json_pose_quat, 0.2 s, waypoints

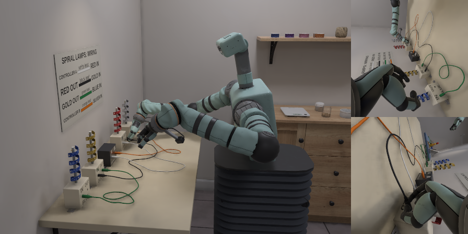R 652 -158 33, 48 0 -88, 0 100 0, 3, tips 14 27 90, 15 48 92, 6 37 55. L 468 422 241, 66 20 -72, -29 96 0, 15, tips 14 -20 91, 14 -59 91, 5 -36 62. Base. Camera 217 1477 659, 11 -95 -28, -99 -11 0
{"right": {"position": [0.652, -0.158, 0.033], "rotation": [0.249, 0.001, 0.969, -0.001], "gripper": 0.003, "thumb": [0.014, 0.027, 0.090], "index": [0.015, 0.048, 0.092], "middle": [0.006, 0.037, 0.055]}, "left": {"position": [0.468, 0.422, 0.241], "rotation": [0.370, -0.137, 0.918, 0.053], "gripper": 0.015, "thumb": [0.014, -0.020, 0.091], "index": [0.014, -0.059, 0.091], "middle": [0.005, -0.036, 0.062]}, "base": [0.000, 0.000, 0.000]}

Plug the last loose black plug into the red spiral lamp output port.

{"right": {"position": [0.655, -0.158, 0.034], "rotation": [0.250, 0.001, 0.968, -0.001], "gripper": 0.001, "thumb": [0.014, 0.029, 0.089], "index": [0.016, 0.044, 0.090], "middle": [0.006, 0.037, 0.056]}, "left": {"thumb": [0.014, -0.019, 0.091], "middle": [0.006, -0.036, 0.063]}}
